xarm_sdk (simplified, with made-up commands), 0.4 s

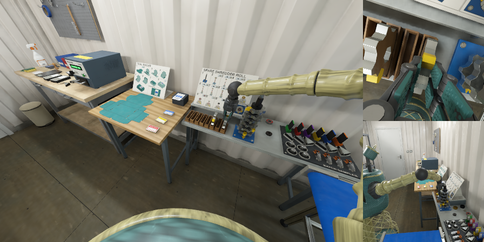R 846 -243 75, 12 -5 -99, -37 -93 0, 18. Base. Camera 136 8 615, 76 8 -65, 11 -99 0
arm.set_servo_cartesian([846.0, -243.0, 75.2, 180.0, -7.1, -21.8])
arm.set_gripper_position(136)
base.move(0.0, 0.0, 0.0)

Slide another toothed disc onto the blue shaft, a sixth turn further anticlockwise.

arm.set_servo_cartesian([842.9, -243.9, 173.4, 178.6, -9.4, -19.6])
arm.set_gripper_position(0)
base.move(0.1, 0.0, 0.0)
